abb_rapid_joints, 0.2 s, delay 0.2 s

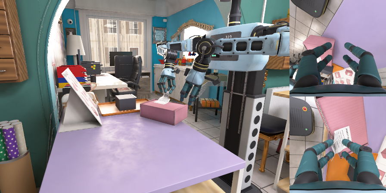R joints 87 64 -102 136 66 -64 69, 386 -143 932, 26 22 -94, 95 11 29, 19, tips 18 -18 131, 19 18 131, -19 18 131, -19 -18 131. L joints 76 55 -83 114 88 -71 -88, 446 127 955, 7 -32 -94, 84 54 -12, 30, tips 19 24 132, 19 -22 132, -19 -22 131, -19 22 131. Torso joints 721. Base. Camera 908 674 1130, -41 -88 -23, -90 43 -1
T_ROB_R: MoveAbsJ [86.7,64.1,-102.1,136.3,65.8,-64.4,69.1], vmax, fine, tool0;
T_ROB_R: g_MoveTo 19.2;
T_ROB_R: Set_thumb [18.3,-17.5,130.5];
T_ROB_R: Set_index [18.6,17.9,131.1];
T_ROB_R: Set_middle [-18.6,18.0,131.1];
T_ROB_R: Set_ring [-18.6,-18.3,131.1];
T_ROB_L: MoveAbsJ [76.3,54.7,-82.7,114.0,87.5,-71.3,-88.4], vmax, fine, tool0;
T_ROB_L: g_MoveTo 29.6;
T_ROB_L: Set_thumb [18.6,23.6,131.7];
T_ROB_L: Set_index [18.6,-22.2,131.7];
T_ROB_L: Set_middle [-18.6,-22.3,131.2];
T_ROB_L: Set_ring [-18.6,22.3,131.5];
Set_torso [721.1];
Set_base [0.0,0.0,0.0];

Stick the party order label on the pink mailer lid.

T_ROB_R: MoveAbsJ [86.7,64.2,-102.1,136.4,65.9,-64.4,69.1], vmax, fine, tool0;
T_ROB_R: g_MoveTo 19.6;
T_ROB_R: Set_thumb [18.1,-17.7,131.3];
T_ROB_R: Set_index [18.6,17.8,131.3];
T_ROB_R: Set_middle [-18.6,18.1,131.1];
T_ROB_R: Set_ring [-18.6,-18.4,131.0];
T_ROB_L: MoveAbsJ [80.6,34.8,-87.8,108.7,82.0,-79.9,-76.6], vmax, fine, tool0;
T_ROB_L: g_MoveTo 60.1;
T_ROB_L: Set_thumb [18.6,38.2,131.4];
T_ROB_L: Set_index [18.6,-38.2,131.3];
T_ROB_L: Set_middle [-18.6,-38.4,130.8];
T_ROB_L: Set_ring [-18.6,38.2,131.0];
Set_base [0.2,0.0,0.0];
